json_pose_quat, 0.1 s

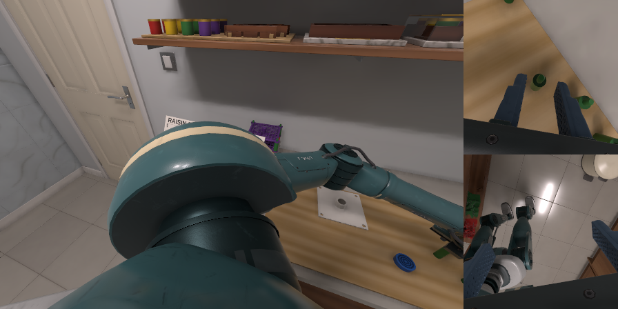R 284 -305 478, 0 0 -100, 0 -100 0, 110. L 696 169 98, 62 14 -77, 23 -97 1, 33. Base. Head 77 38. Camera 49 84 588, 18 77 -62, 97 -22 0
{"right": {"position": [0.284, -0.305, 0.478], "rotation": [0.000, 1.000, -0.001, 0.000], "gripper": 0.110}, "left": {"position": [0.696, 0.169, 0.098], "rotation": [0.033, -0.934, -0.110, -0.337], "gripper": 0.033}, "base": [0.000, 0.000, 0.000], "head": [1.346, 0.664]}

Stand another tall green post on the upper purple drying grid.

{"right": {"position": [0.284, -0.304, 0.478]}, "left": {"position": [0.698, 0.170, 0.095], "rotation": [0.032, -0.935, -0.107, -0.337]}, "head": [1.344, 0.664]}
